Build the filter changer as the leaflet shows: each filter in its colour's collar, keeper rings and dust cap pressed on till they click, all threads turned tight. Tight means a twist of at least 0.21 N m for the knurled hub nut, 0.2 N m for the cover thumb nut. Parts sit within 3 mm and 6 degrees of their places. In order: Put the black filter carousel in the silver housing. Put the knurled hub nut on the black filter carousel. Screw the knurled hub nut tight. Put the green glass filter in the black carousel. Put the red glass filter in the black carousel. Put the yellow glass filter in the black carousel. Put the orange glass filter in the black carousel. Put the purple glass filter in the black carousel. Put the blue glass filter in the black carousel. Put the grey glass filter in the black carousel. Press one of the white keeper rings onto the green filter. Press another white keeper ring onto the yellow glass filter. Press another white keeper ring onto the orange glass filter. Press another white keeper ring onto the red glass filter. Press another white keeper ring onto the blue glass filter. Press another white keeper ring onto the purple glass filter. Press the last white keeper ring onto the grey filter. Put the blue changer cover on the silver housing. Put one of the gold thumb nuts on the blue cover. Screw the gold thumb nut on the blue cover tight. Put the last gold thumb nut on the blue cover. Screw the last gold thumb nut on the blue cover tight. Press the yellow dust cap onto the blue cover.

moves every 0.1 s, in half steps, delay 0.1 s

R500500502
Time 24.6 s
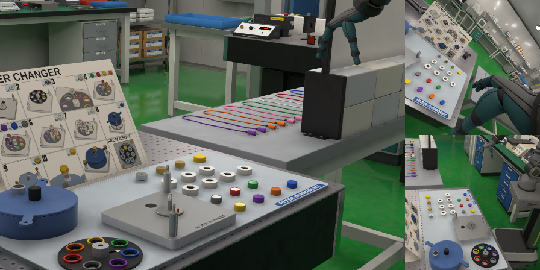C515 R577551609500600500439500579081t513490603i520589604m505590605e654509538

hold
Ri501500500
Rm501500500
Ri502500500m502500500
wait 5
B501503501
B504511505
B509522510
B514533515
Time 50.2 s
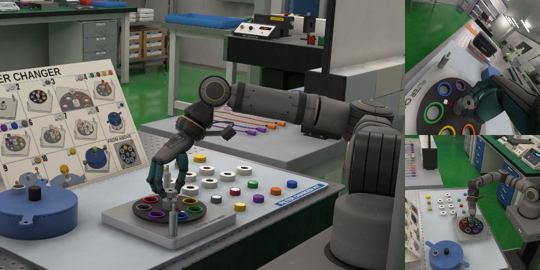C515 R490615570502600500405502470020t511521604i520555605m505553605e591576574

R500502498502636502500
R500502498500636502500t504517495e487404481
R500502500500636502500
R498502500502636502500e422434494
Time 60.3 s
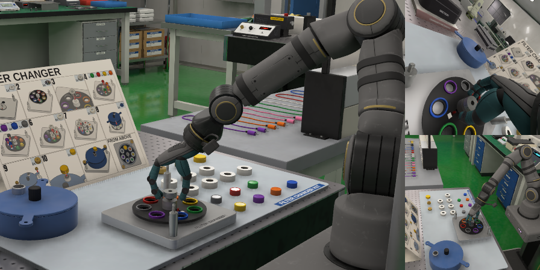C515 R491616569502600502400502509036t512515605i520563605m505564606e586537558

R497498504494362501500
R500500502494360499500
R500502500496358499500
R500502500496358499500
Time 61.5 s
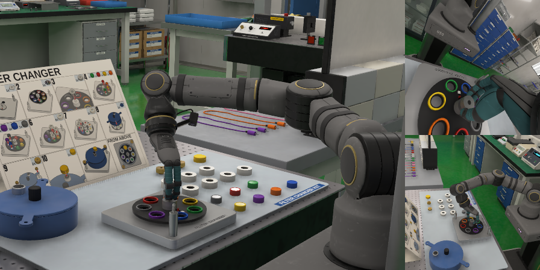C515 R491616569501600500520499402023t513521605i520557605m505556606e556569571

R502500500500500500500t500509498i499498499m500497498
Rt501515496i499496498m500495497
Rt501517495i499494498m500493497
Ri499493498
R500500500500530500500t502516495m500493497
R500500500502574500500
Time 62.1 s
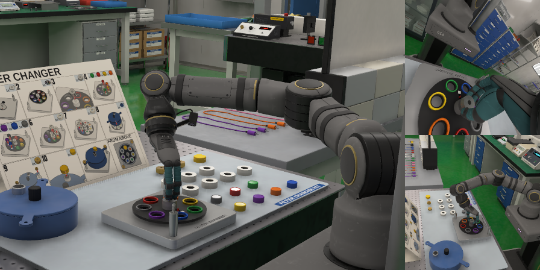C515 R491616569501600500520500402021t512523604i520557605m505556605e557569572

R502500500502612500500e606488520
R502498500500628500500
R502498500500632502500
R500498500500634502500
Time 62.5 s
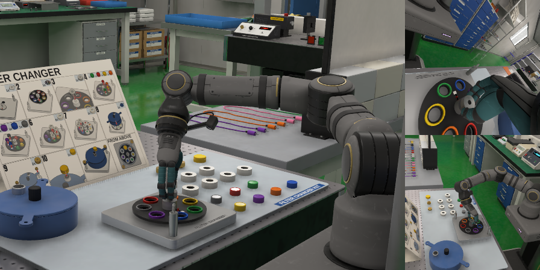C515 R491616570501600501460501408021t512523604i520557605m505556605e575565574

R500500498500634502500e600420466
R500500498500634502500
R500500498500630502500
R500500498502624502500
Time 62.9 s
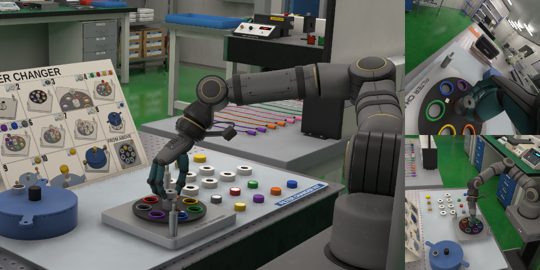C515 R491616570502600500407502464021t512522604i520556605m505555605e589548566

R500502498502612502500e441336371
R500502498502594502500
R500502498500580500500
R500502498500570500500t505516496
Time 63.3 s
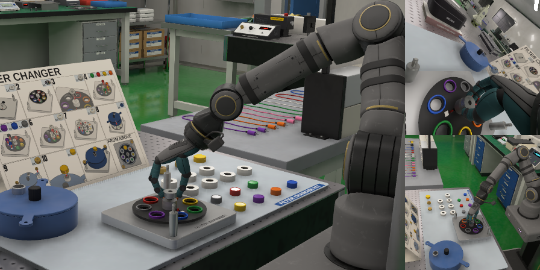C515 R491616569501600500404501527021t511523604i520556605m505556605e577524544

R498500500500568500500
R498496500502564500500
R498496500502562500500
R498496500502562500500
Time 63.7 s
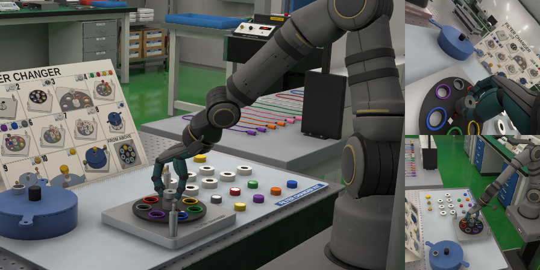C515 R491616569501600499422501562021t512523604i520556605m505556605e564517526

R498498500502570500500
R496498501502592500500
R496498501502614498500
R496498501502628498500
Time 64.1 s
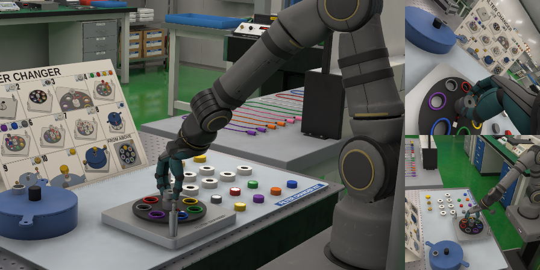C515 R491616569500600499457501590021t513523604i520557605m505556605e559518525

R496498501502632498500e428538537
R496498501502632498500
R498498502502634498500
R498498502502634498500
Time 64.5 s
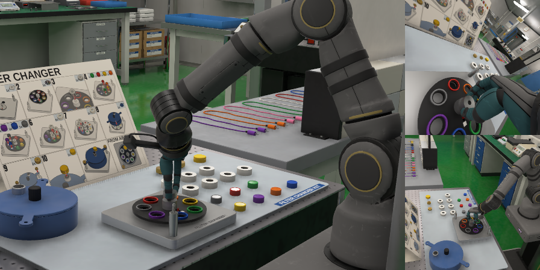C515 R491616569500600499532501595021t512522605i520556605m505556605e546525531

R498498502500634498500
R498498502500632498500
R498498502500616498500e452564538
R500498502500576498500
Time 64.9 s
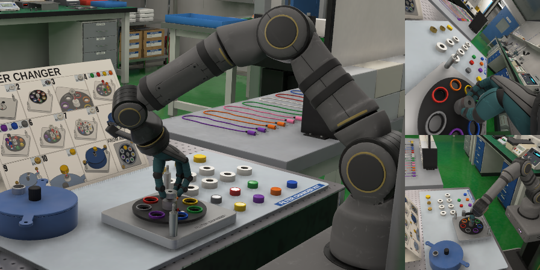C515 R491616569500600500589500545021t512523605i520556605m505556605e535536536

R500498502
hold
hold
R500498502500494500500t504514496i499494499m499493498
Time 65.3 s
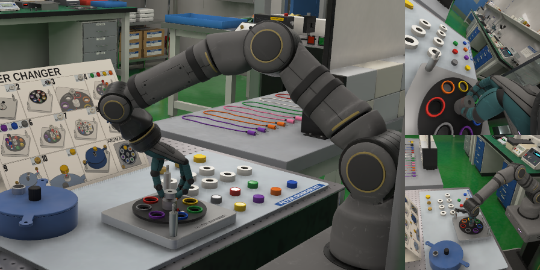C515 R491616569501600500598499522021t513523605i520557605m505556605e534538539

R500498502500482500500t502506499i500497500m500497500
R500498502500442500500t500499500i500501500m500501500
R500498502500402500500
R500498502500372500500t500498500i500502500m500502500
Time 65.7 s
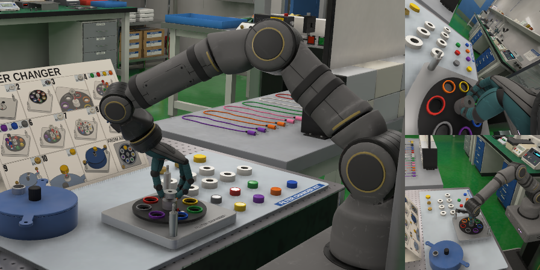C515 R491616569500600500592500539023t513522605i520558605m505557606e537534536

R500498500500360500500t499498500i500503500m500502500
R500498500500358498500t499495500i500505500m500504500
R502498500500358498500t499494500m500505500
R502498498500360498500t500496500
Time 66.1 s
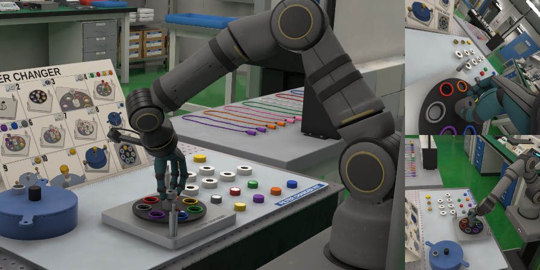C515 R490616570500600500535500594030t512518605i520561605m505560605e549523529

R502498498498360500500
R502498498498366500500
R502500500498372500500e558482495
R500500502498388502500
